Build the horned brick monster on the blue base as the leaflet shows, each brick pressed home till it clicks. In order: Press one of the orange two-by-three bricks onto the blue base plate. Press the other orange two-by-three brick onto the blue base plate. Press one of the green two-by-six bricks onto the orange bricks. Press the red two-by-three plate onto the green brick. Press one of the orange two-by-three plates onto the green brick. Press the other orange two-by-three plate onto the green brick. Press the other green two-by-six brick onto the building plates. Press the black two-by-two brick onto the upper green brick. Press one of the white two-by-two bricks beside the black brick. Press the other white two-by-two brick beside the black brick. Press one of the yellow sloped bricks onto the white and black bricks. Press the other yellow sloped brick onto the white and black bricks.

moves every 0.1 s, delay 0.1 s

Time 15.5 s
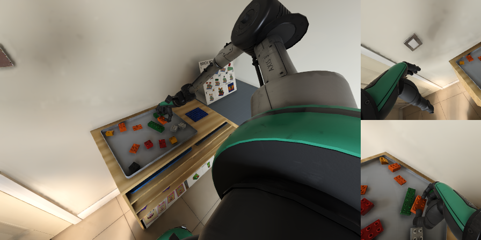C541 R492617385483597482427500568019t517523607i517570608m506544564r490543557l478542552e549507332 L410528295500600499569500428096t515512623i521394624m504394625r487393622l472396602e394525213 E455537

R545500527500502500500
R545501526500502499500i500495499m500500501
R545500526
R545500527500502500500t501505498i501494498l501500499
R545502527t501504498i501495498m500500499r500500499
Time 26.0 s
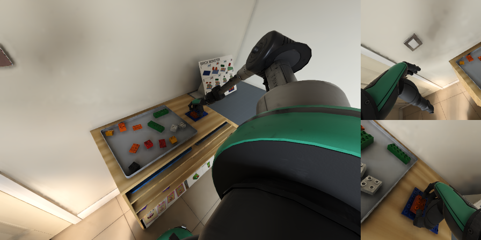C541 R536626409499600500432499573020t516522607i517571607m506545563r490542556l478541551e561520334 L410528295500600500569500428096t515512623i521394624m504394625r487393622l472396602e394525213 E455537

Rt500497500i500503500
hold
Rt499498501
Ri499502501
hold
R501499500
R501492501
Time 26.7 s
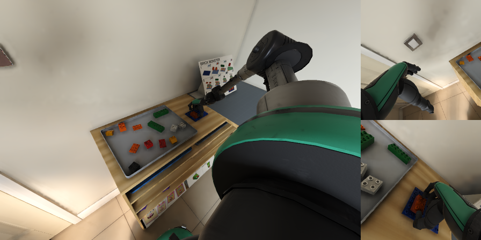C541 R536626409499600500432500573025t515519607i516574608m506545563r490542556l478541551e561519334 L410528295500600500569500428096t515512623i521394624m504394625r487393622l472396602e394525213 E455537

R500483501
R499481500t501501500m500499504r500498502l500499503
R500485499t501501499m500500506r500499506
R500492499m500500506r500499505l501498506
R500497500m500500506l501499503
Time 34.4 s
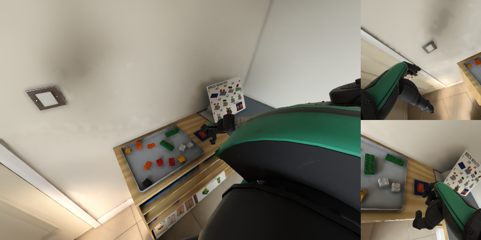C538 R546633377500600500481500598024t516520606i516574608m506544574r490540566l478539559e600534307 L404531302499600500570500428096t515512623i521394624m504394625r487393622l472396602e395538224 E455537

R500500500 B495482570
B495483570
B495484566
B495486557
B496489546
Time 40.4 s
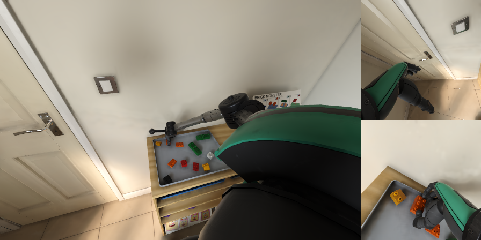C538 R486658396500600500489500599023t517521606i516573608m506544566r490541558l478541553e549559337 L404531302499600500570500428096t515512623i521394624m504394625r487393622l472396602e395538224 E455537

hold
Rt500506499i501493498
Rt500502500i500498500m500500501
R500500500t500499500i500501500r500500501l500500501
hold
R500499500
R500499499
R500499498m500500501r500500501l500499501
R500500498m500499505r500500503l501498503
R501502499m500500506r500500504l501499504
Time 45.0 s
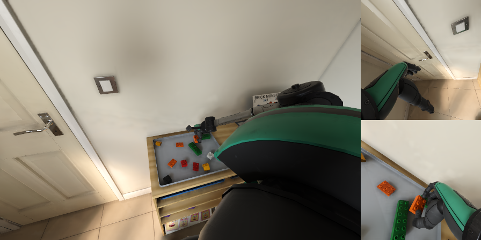C538 R537647391500600500481500598023t518521607i516573608m506545563r490542556l478541551e588542322 L404531302500600500570500428096t515512623i521394624m504394625r487393622l472396602e395538224 E455537

R552500497499497500500
R552500497499497500500
R552500497500498500500
R553500497500498500500
R552500497500498500500
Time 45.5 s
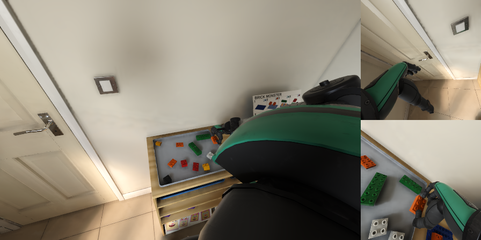C538 R566647389500600499476501597023t517521607i516573608m506545563r490543556l478541551e595536314 L404531302500600500570500428096t515512623i521394624m504394625r487393622l472396602e395538224 E455537

R553499497500498500500
R553500497500498500500
R552500497500498500500
R551501497500498500500
R552505497500498500500
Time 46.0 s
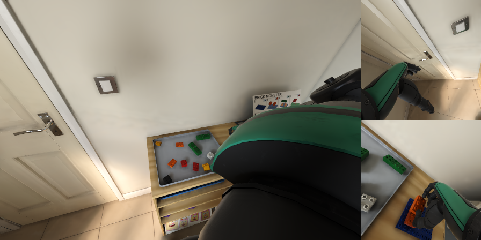C538 R594647387500600499472501596023t517521607i516573608m506545563r490543556l478541551e596533313 L404531302499600500570500428096t515512623i521394624m504394625r487393622l472396602e395538224 E455537

R548509498500498500500
R531514498500498499500
R513516499
R502512500
R500506500
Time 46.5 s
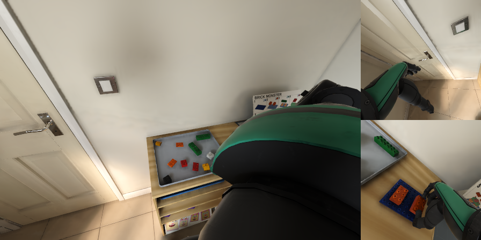C538 R608654386500600499469501595023t517521607i516573608m506545563r490543556l478541551e592541318 L404531302499600500570500428096t515512623i521394624m504394625r487393622l472396602e395538224 E455537

hold
hold
hold
hold
hold
R500502501499499499500
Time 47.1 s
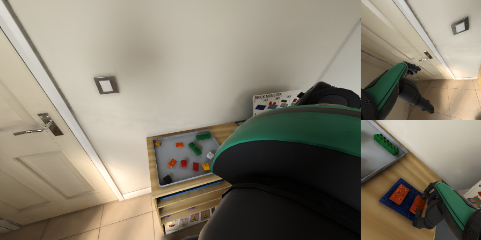C538 R608654386501600499469501595023t517521607i516573608m506545563r490543556l478541551e592542318 L404531302499600500570500428096t515512623i521394624m504394625r487393622l472396602e395538224 E455537

R500504502498498498500
R500504502
R500503501499499499500
hold
R500502500
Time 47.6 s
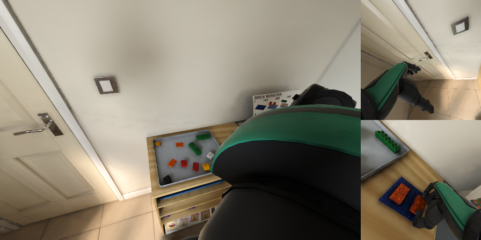C538 R609656387503600497467504594023t517521606i516573608m506545563r490543556l478541551e591544319 L404531302499600500570500428096t515512623i521394624m504394625r487393622l472396602e395538224 E455537

R500502500
R499502499
Rt499508497i501492498
R499503499
R500503499
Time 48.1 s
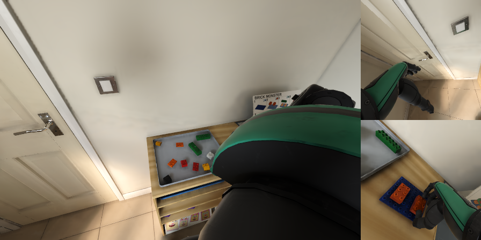C538 R608656387503600497467504594023t517521606i516573608m506545563r490543556l478541551e590544319 L404531302499600500570500428096t515512623i521394624m504394625r487393622l472396602e395538224 E455537

R501503499
R500505499
R500508499
R499510499
R499511499
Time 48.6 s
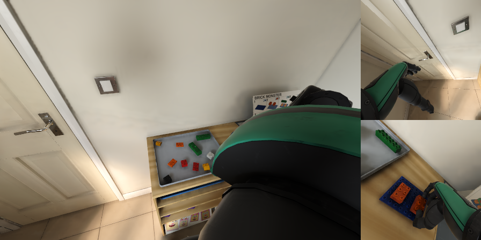C538 R609657387503600498467503594023t516521605i516574608m506545563r490543556l478541551e590545320 L404531302500600500570500428096t515512623i521394624m504394625r487393622l472396602e395538225 E455537

R499512498
R501501501t501507499
R500501501
hold
hold
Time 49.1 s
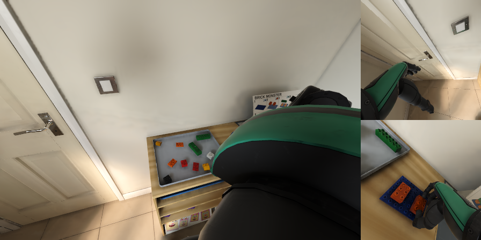C538 R609657387503600497467504594023t517521606i516573608m506545563r490543556l478541551e590545320 L404531302499600500570500428096t515512623i521394624m504394625r487393622l472396602e395538224 E455537

hold
hold
R500500500
hold
hold
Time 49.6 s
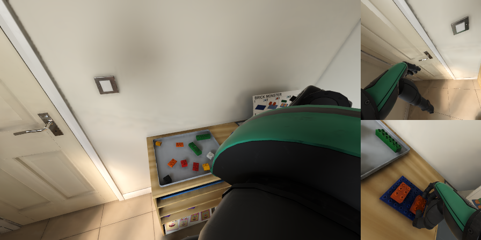C538 R609657387503600497467504594023t517521606i516573608m506545563r490543556l478541551e590545320 L404531302499600500570500428096t515512623i521394624m504394625r487393622l472396602e395538224 E455537

hold
Rt499506499i501493498
R500501500t500502499i501497499
R499502499t500499500i500501500
R499501499
R499499499
R500492500
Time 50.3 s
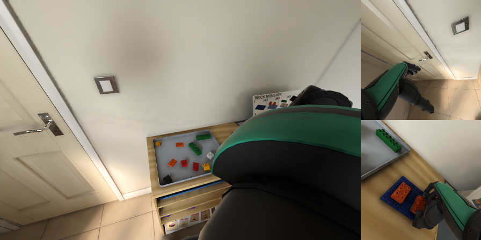C538 R608657387503600497467504594024t517520606i516574608m506545563r490543556l478541551e590544320 L404531302499600500570500428096t515512623i521394624m504394625r487393622l472396602e395538224 E455537

R500482498
R499472487501499501500m500499504r500498502l500499501
R498468473502497502500m500499506r500499504l501498505
R496472461502497502500m500500506r500497505l500499504
R495480455501497503500m500500506r500499506l501498503
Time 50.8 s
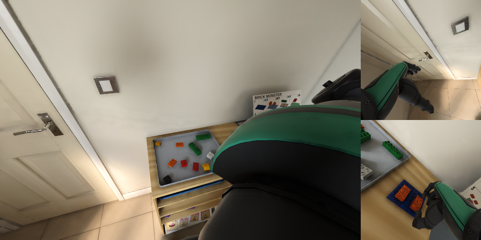C538 R607644377502600499464501593024t517520606i516574608m506544568r490541560l478540555e599529308 L404531302499600500570500428096t515512623i521394624m504394625r487393622l472396602e395538224 E455537

R496487459t499500500m500499505l500499504
R496491468500498502500m500499504r500501503e512487473
R497496481r500500502l500501503e507494483
R499499493r500500502l501500502e502498495
Re499499501
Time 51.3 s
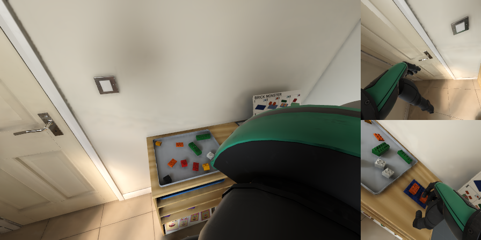C538 R605639363500600500462500592024t516520606i516574608m506543574r490540565l479539559e604522297 L404531302499600500570500428096t515512623i521394624m504394625r487393622l472396602e395538224 E455537

hold
hold
hold
R499499501
R494498504500502503500
R488496509500504506500
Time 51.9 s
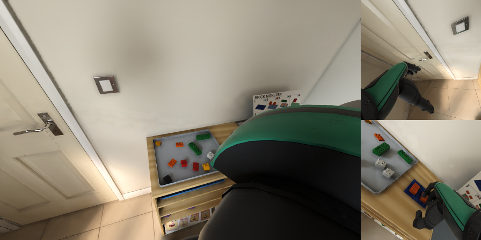C538 R605639363499600500462500592024t516520606i516574608m506543574r490540566l479539560e604522298 L404531302499600500570500428096t515512623i521394624m504394625r487393622l472396602e395538224 E455537

R480494514500507509500
R473491518500509512500e496499508
R465490521499511515500e493498513
R458488524498513519500e492500515
R451486526497515523500e492503515
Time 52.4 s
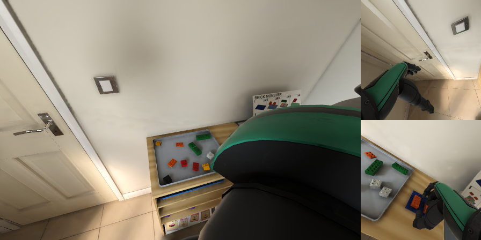C538 R590635373477597501478494597024t516520606i516574608m506543574r490540566l479539560e601522303 L404531302499600500570500428096t515512623i521394624m504394625r487393622l472396602e395538224 E455537

R445484527495517527500e491504516
R440483526492519530500e489504518
R436482525490521533500e488504518
R434481524488522537500e488508518
R433480522485523540500e488512518
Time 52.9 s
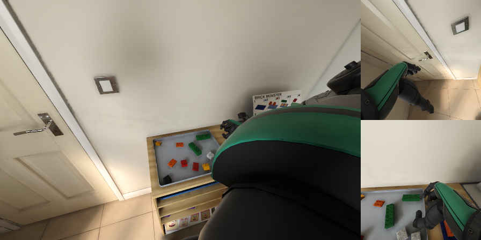C538 R556626387430571507515506599024t516520606i516574608m506543574r490540566l479539560e595525313 L404531302499600500570500428096t515512623i521394624m504394625r487393622l472396602e395538224 E455537

R436480519481524543500e488513517
R440482516477525545500e488516516
R446485515474527547500e489518514
R453488512471528549500e491521511
R462492510469529550500e492522510
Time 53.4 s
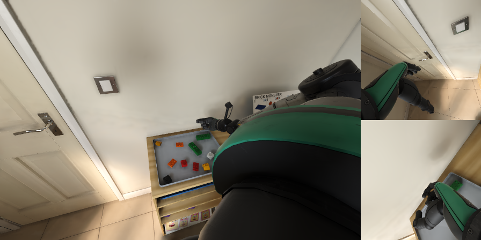C538 R522614398406504534529564571024t516520606i516574608m506543574r490540566l479539560e589534320 L404531302499600500570500428096t515512623i521394624m504394625r487393622l472396602e395538224 E455537

R472498507467530551500e491522508
R481505504465531551500
R488510502463532551500
R493514498463533551500e499524498
R500520493463534549500e501524495
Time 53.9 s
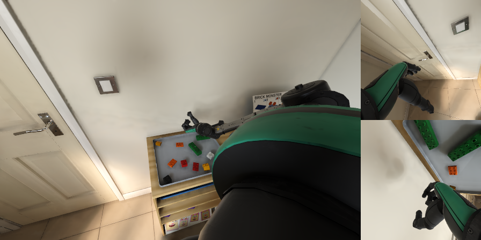C538 R513614403461474589469594514024t516520606i516574608m506543574r490540566l479539560e587546322 L404531302499600500570500428096t515512623i521394624m504394625r487393622l472396602e395538224 E455537

R506524488464535547500e504521492
R506522485466536546500e505518491
R508522482467537544500e507518488
R509521479468537542500e509516486
R510517478470536539500e510513485
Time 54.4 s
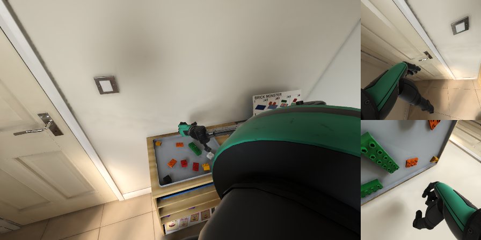C538 R519629396528534590410541513024t516520606i516574608m506543574r490540566l479539560e590557316 L404531302499600500570500428096t515512623i521394624m504394625r487393622l472396602e395538224 E455537

R510513478473535536500e510511484
R509509479475534532500e510509484
R508505481477532529500e510506485
R508503483479530526500e510504485
R508499485482527523500e509502486
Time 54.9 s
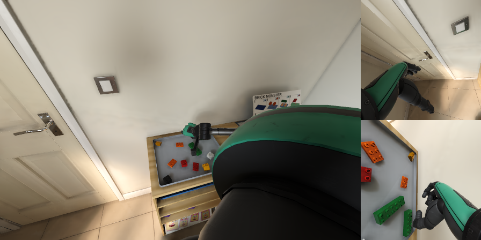C538 R524637383530587539421500561024t516520606i516574608m506543574r490540566l479539560e595561308 L404531302500600500570500428096t515512623i521394624m504394625r487393622l472396602e395538224 E455537

R507497487484524520500e509500487
R507497489486521517500e507500489
R506495492489518514500e506500490
R505495494491515511500e505499492
R504496495493512508500e504499494
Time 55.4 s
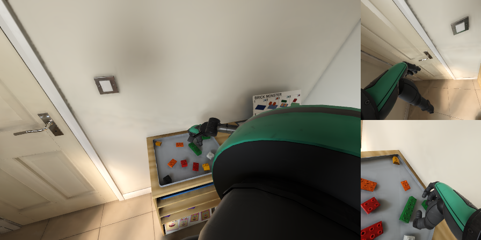C538 R527636375507600506453497588024t516520606i516574608m506543574r490540566l479539560e599561301 L404531302499600500570500428096t515512623i521394624m504394625r487393622l472396602e395538224 E455537

R502497497495508505500e502499497
R502499498497504502500
hold
hold
hold
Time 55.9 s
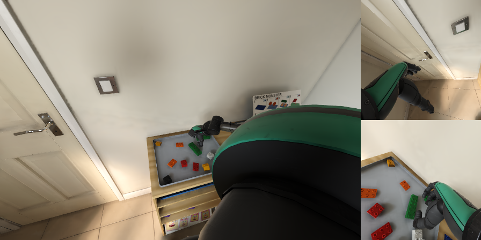C538 R528635374500600500463500593024t516520606i516574608m506543574r490540566l479539560e600561300 L404531302499600500570500428096t515512623i521394624m504394625r487393622l472396602e395538224 E455537

Re500508495
R500499500e497523487
R500499500e494533481
R499499500e490536479
Re487537478
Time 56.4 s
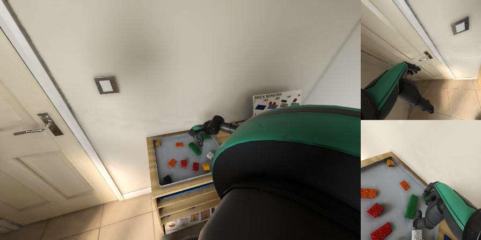C538 R528635374500600500463501593024t516520606i516574608m506543574r490540566l479539560e597573293 L404531302499600500570500428096t515512623i521394624m504394625r487393622l472396602e395538224 E455537

R499499500501500500500e483537478
Re479537479
Re475535480
R500499501e471534481
Re470529484
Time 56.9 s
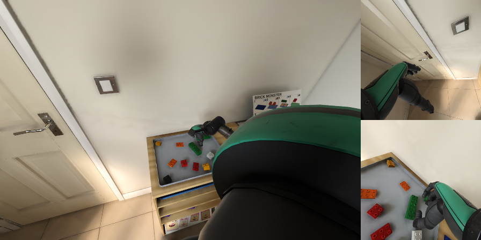C538 R528635374500600500463500593024t516520606i516574608m506543574r490540566l479539560e585593282 L404531302499600500570500428096t515512623i521394624m504394625r487393622l472396602e395538224 E455537

Re480517490
R500500500500500500500
hold
hold
hold
B500500498
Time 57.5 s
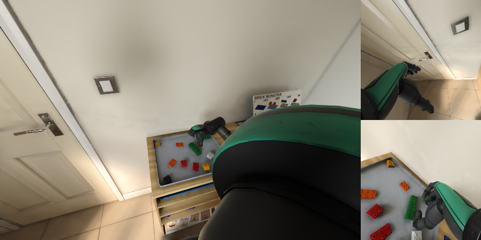C538 R527635374500600500463500593024t516520606i516574608m506543574r490540566l479539560e580597280 L404531302499600500570500428096t515512623i521394624m504394625r487393622l472396602e395538224 E455537

B502499489
B504498475
B506498460
R500501501 B507497447
B509496438
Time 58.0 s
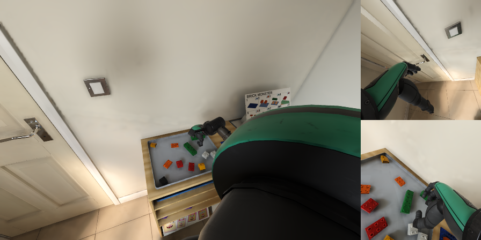C538 R527635374500600500463500593024t516520606i516574608m506543574r490540566l479539560e581597279 L404531302499600500570500428096t515512623i521394624m504394625r487393622l472396602e395538227 E455537

B510496432
B510496430
B510495432
B509496438
B507497447
